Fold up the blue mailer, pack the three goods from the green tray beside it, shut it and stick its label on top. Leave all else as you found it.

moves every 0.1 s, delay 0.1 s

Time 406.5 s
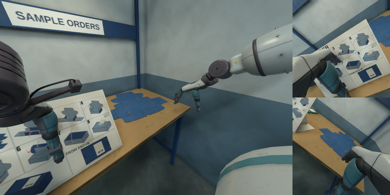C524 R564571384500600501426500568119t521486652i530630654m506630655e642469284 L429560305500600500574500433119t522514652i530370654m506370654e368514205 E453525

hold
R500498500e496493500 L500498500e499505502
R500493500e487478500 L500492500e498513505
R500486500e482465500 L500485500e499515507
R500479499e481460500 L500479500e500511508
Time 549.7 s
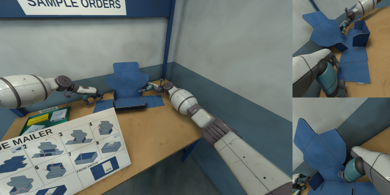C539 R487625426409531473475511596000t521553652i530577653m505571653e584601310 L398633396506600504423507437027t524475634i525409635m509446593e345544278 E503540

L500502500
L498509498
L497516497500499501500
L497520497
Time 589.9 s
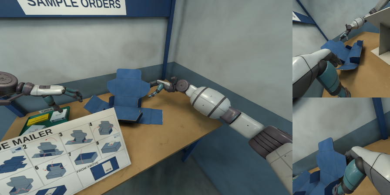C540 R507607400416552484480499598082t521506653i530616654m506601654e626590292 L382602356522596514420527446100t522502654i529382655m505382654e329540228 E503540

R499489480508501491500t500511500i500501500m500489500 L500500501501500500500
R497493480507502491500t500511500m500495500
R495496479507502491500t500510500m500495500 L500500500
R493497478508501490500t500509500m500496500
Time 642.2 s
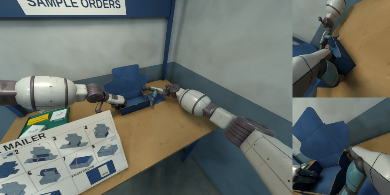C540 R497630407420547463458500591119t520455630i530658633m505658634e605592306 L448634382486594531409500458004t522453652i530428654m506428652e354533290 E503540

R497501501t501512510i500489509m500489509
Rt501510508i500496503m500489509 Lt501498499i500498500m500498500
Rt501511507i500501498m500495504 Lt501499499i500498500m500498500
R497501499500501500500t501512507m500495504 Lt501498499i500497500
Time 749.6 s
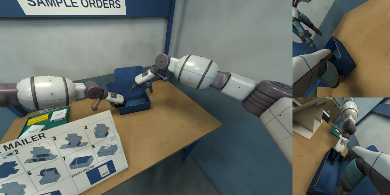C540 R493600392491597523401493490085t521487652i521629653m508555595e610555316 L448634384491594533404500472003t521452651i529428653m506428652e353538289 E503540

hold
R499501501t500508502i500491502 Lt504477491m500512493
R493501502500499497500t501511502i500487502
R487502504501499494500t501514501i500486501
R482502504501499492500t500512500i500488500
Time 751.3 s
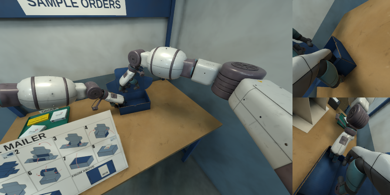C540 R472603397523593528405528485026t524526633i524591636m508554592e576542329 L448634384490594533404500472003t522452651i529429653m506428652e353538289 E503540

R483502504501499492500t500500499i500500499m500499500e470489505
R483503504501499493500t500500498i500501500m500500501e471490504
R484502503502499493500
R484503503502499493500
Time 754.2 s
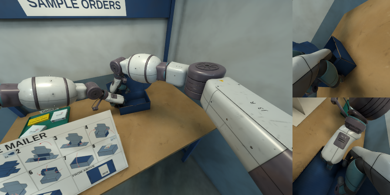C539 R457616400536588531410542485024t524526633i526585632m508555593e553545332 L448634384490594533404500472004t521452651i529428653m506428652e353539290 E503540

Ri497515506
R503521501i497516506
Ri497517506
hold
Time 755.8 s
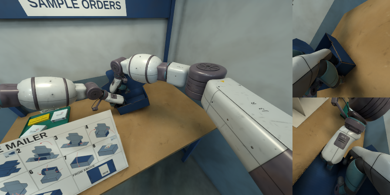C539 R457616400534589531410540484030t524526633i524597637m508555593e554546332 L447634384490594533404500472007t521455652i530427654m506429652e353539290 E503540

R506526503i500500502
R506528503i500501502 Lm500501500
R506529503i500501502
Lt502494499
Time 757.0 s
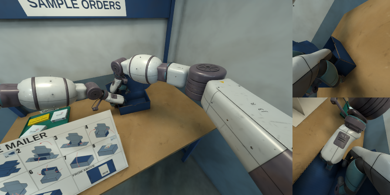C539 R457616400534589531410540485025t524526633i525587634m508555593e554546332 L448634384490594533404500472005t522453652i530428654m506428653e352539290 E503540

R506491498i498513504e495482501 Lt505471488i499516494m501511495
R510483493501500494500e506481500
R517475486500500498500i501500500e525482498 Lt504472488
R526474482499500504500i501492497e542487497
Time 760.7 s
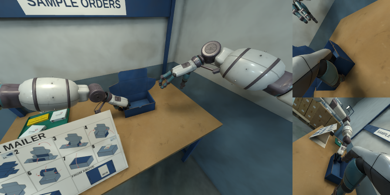C540 R542582379476596516404479479119t521486652i530624655m506630654e642553291 L457633377493594534402500479003t523452652i529427654m506430652e354538290 E503540

Lm501513492
hold
hold
hold
hold
hold
hold
hold
hold
hold
hold
hold
hold
hold
hold
hold
Lt500476490i500516494m500514492
hold
hold
hold
hold
hold
hold
hold
hold
hold
hold
hold
hold
hold
hold
hold
hold
hold
hold
Lt499477491i500517494
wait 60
L500501501500503500500
L499501501500505500500
L499501501500506500500
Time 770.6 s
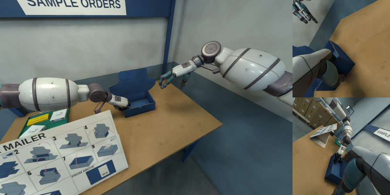C540 R542582379476596516404479479119t521486652i530624655m506630654e642553291 L457633377494594534402500481003t522452652i530427655m506431652e354538290 E503540

L499501501500506500500
L499501501500506500500
L499501501500505500500
L499501501500505500500
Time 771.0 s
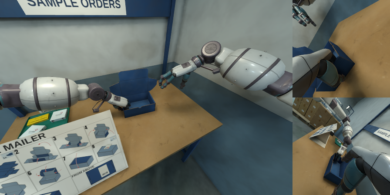C540 R542582379476596516404479479119t521486652i530624655m506630654e642553291 L457633377496594534401500489003t523452652i530427655m506431652e354540290 E503540

L499501501500506500500
L499501502500506500500
L499501502500505500500
L500501501500504500500
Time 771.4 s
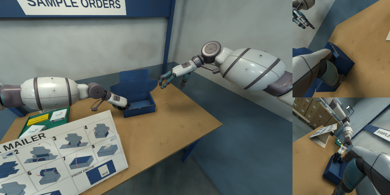C540 R542582379476596516404479479119t521486652i530624655m506630654e642553291 L456633377499594534400500496003t523452652i530427655m506431652e354541290 E503540

Le501499501
hold
Lt497476490i499517493m501513492
hold
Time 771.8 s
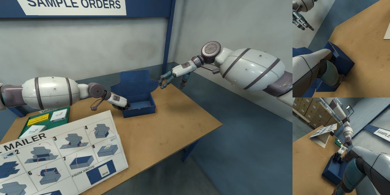C540 R542582379476596516404479479119t521486652i530624655m506630654e642553291 L456634378500594534400500498003t523452652i530427655m506431652e354541290 E503540

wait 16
Lt498486495i500510497m501508496
Lt500498499i500502499m500502499
Lt500501500i500499500m500499500
hold
Lt499500500i500499500m500499500
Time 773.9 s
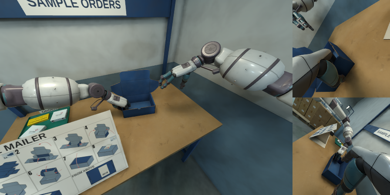C540 R542582379476596516404479479119t521486652i530624655m506630654e642553291 L457634377500594534400500498007t522455653i529425655m505429652e354541290 E503540

Lt500501500i500499500m500499500
Lt500504500i500496500m500496500
Lt499510500i500492500m500490501
Lt499514500i501490500m500487502
Lt499514501i501489500m501486502
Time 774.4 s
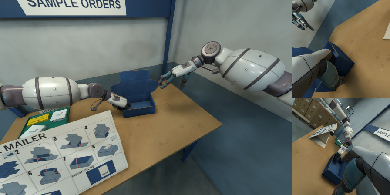C540 R542582379476596516404479479119t521486652i530624655m506630654e642553291 L456634377500594534400500498024t521463653i529418655m505420653e354542290 E503540

Lt500512500i501490500m501487501
Lt500511500i500489500m501488500
Lt500511500i500489500m500488500
Lt500512500i500489500m500489500
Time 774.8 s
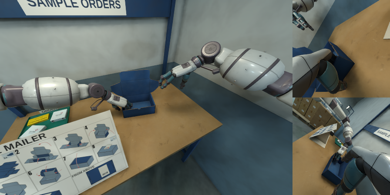C540 R542582379476596516404479479119t521486652i530624655m506630654e642553291 L457634377500594534400500498053t521478653i530404655m506404654e354542290 E503540

Lt500512500i500489500m500489500
Lt500512500i500489500m500489500
Lt500512500i500489500m500489500
Lt500511500i500489500m500489500
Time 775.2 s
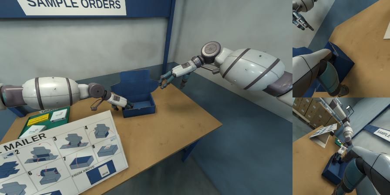C540 R542582379476596516404479479119t521486652i530624655m506630654e642553291 L457634377500594534400500498082t521492653i530390655m506390654e354541290 E503540

Lt500511500i500490500m500490500
Li500495500m500494500
hold
hold
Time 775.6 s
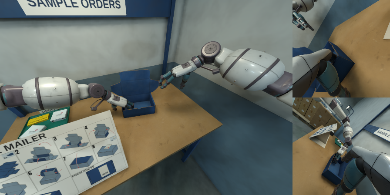C540 R542582379476596516404479479119t521486652i530624655m506630654e642553291 L457634377500594534400500498102t521503653i530382655m506381654e354541290 E503540

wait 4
L500498500500497500500
L502491501498492500500
L504484501496487500500
L505479501496486500500
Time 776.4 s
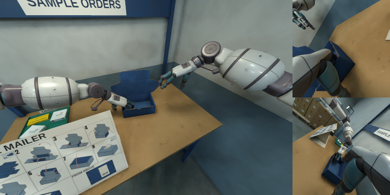C540 R542582379476596516404479479119t521486652i530624655m506630654e642553291 L457632378497595532400500491102t521503653i530382655m506381654e354538290 E503540

L504475501496489500500e500482500
L501469501496494499500e499483498
L499466501497498499500e499486497
L499463501497500499500e498487496
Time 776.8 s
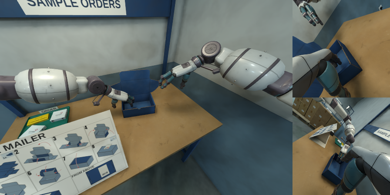C540 R541582379476596516404479479119t521486652i530624655m506630654e642553291 L458620378494596526402500478102t521503653i530382655m506381654e354531290 E503540

L493467495497498500500
L478472482497493499500
L464475471499488499500
L456477465499485499500
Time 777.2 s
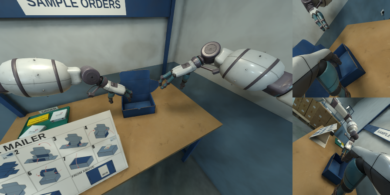C540 R541582379475596516404479479119t521486652i530624655m506630654e642553291 L452608373494597523404500472102t521503653i530382655m506381654e346528279 E503540

Re500501500 L456478465499485499500e469500444
L457479467499485499500e473504444
L457482469498485499500e476508442
L455485472498485499500
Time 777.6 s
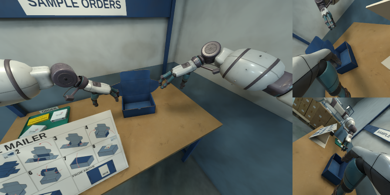C540 R542582379476596516404479479119t521486652i530624655m506631654e642553291 L434599359491597521412502452102t521503653i530382655m506381654e335530255 E503540

L452490474498485500500
L450494478499485500500
L449499481499485499500
L448503485498485499500
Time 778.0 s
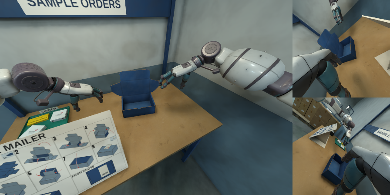C540 R542582379476596516404479479119t521486652i530624655m506631654e642553291 L415595348488598517425502434102t521503653i530382655m506381654e329538233 E503540

L448506488498486500500
L449509491499486500500
L449510492499486500500e500517465
L449510492499486500500
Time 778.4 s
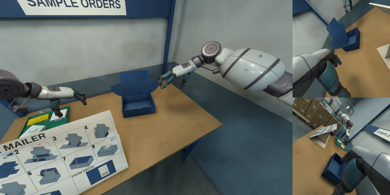C540 R542582379476596516404479479119t521486652i530624655m506631654e642553291 L393597343487598513440502420102t521503653i530382655m506381654e328544216 E503540

L449510492499487500500
L449511491499487500500
L448510492499486499500
L449510492499486499500e503511475
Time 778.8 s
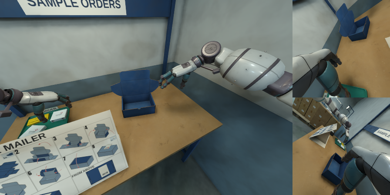C540 R542582379476596516404479479119t521486652i530624655m506631654e642553291 L372602339486599509456502410102t521503653i530382655m506381654e329549204 E503540

L449510492499487500500e503510478
L449510492499487500500e503508480
L449510492499486500500e503506483
L449510492500486500500e503505484
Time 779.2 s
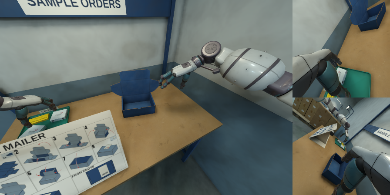C540 R542582379476596516404479479119t521486652i530624655m506631654e642553291 L351605335486599505474501403102t521503653i530382655m506381654e331552196 E503540

L448511492500487500500e503505487
L448511492499487500500e502504490
L456508493499488500500e502504493
L476506495e501501496
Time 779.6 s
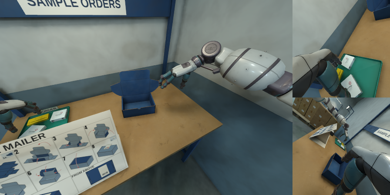C540 R542581379476596516404479479119t521486652i530624655m506631654e642553291 L330609331486599501493500400102t521503653i530382655m506381654e332554191 E503540

L493500500e500499500
hold
hold
hold
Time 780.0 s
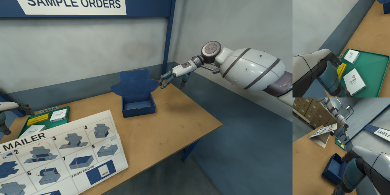C540 R541581379476596516404479479119t521486652i530624655m506631654e642553291 L326610331486599500496500400102t521503653i530382655m506381654e332554191 E503540

hold
hold
hold
hold
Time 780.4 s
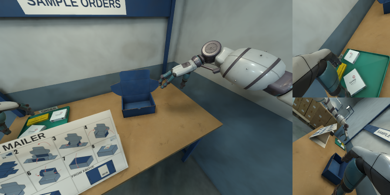C540 R542581379476596516404479479119t521486652i530624655m506631654e642553291 L326610331486599500496500400102t521503653i530382655m506381654e332554191 E503540

hold
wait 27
L501517499500499500500
L502535498500498500500e501502498
L502542497500498500500
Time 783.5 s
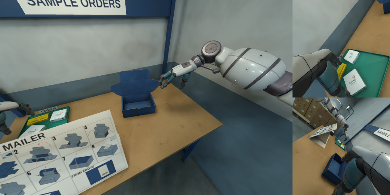C540 R541581379476596516404479479119t521486652i530624655m506631654e642553291 L326615330486599500497500400102t521503653i530382655m506381654e332554191 E503540

L501535499
L501530499500499500500
L501522500
L500518500e500503501
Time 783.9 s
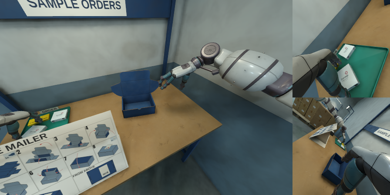C540 R542583379476596516404479479119t521486652i530624655m506631654e642554291 L327630330486599500499500400102t521503653i530382655m506381654e331554193 E503540

L499515500
L500509500
hold
L501501500
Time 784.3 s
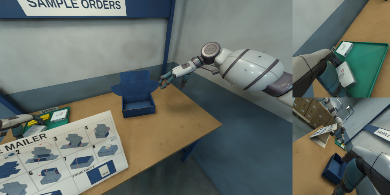C540 R542583379476596516404479479119t521486652i530624655m506631654e642553291 L327635330486599500499500400102t521503653i530382655m506381654e331555194 E503540

L500500500
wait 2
Lt500499500m500502500
Lt500495500i500503500m500505500
Lt500492500i500507500m500508500
Lt500490500i500510500m500510500
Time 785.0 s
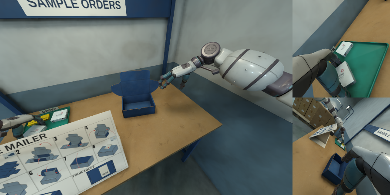C540 R542583379476596516404479479119t521486652i530624655m506631654e642553291 L327635330486599500499500400096t521500653i530383655m506384654e331555194 E503540

Lt500489500i500510500m500511500
Lt500496500i500503500m500505500
Lt500496500m500501500
Lt501483500i500508500m500504499
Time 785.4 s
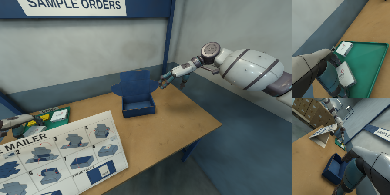C540 R542583379476596516404479479119t521486652i530624655m506631654e642553291 L327635330486599500499500400081t522493653i530391655m506391654e331555194 E503540

Lt501470498i500517499m500509499
Lt502466497i500521499m500512499
Lt501465496i500523498m500514498
Lt502465496
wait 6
L500499500
L500491500
L500480500
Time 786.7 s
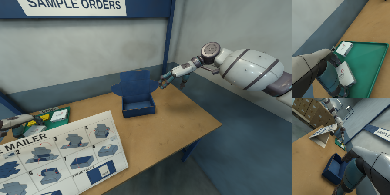C540 R542583379476596516404479479119t521486652i530624655m506631654e642553291 L327635330486599500499500400080t521492653i530392655m506392654e331555193 E503540

L500465499e501501494
L501454500e501502494
L508449501500502500500e501503497
L517449504500504500500e500500500
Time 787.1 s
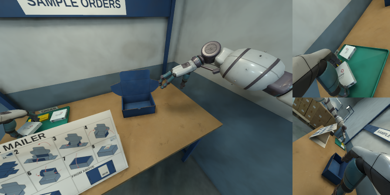C540 R541582379476596516404479479119t521486652i530624655m506631654e642553291 L327619330486599500499500400080t521492653i530392655m506392654e332554190 E503540

L532461506500507500500e498496507
L545474508499510500500e497495512
L554485510499512500500e496494516
L556487511500512500500e496492517
